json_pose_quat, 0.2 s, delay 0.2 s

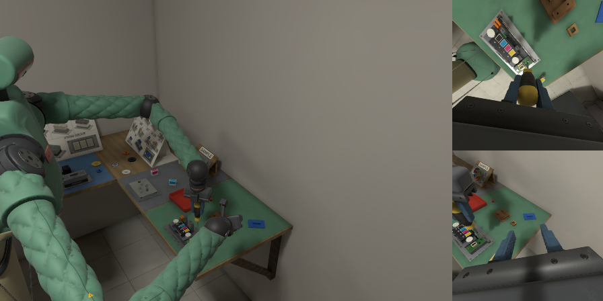R 773 -294 258, 62 63 -47, 79 -50 35, 52. L 686 -118 194, 0 0 -100, 77 -64 0, 29. Base. Camera 285 -1253 1177, 37 79 -49, 92 -40 4
{"right": {"position": [0.773, -0.294, 0.258], "rotation": [0.098, -0.705, -0.488, -0.504], "gripper": 0.052}, "left": {"position": [0.686, -0.118, 0.194], "rotation": [0.001, -0.906, -0.423, 0.000], "gripper": 0.029}, "base": [0.000, 0.000, 0.000]}

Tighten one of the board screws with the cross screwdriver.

{"right": {"position": [0.774, -0.294, 0.257]}, "left": {"position": [0.686, -0.118, 0.189], "rotation": [0.002, -0.983, -0.186, 0.000], "gripper": 0.000}}
